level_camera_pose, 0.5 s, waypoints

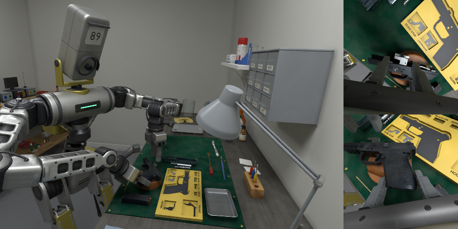R -100 466 717, 50 70 51, 72 0 -70, 57. L -55 423 832, 0 100 0, 48 0 -88, 46. Base. Camera 1401, 1 27 96, 100 -4 0
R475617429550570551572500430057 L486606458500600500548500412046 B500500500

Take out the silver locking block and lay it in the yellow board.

R475617429549570551572500430047 L486615458500600500548501412046
